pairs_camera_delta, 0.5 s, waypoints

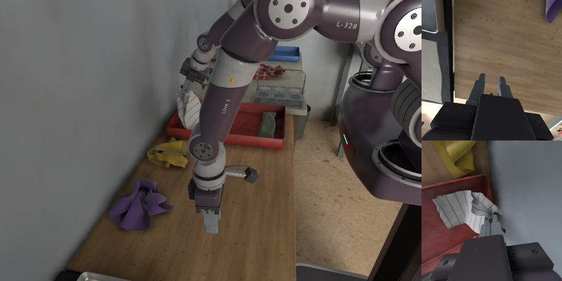R -97 -194 1148, -40 63 66, -88 -46 -10, 5. L 5 188 690, 6 84 54, 17 -54 83, 31. Base. Camera 1419, -2 -84 -55

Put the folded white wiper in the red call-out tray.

R: position x=-45 y=+33 z=+38 rotation rx=+1.9 ry=-2.7 rz=+4.1 grip=+2 | L: rotation rx=+0.0 ry=+0.0 rz=+0.0 | base forward=+0 left=+0 turn_left=+0.0
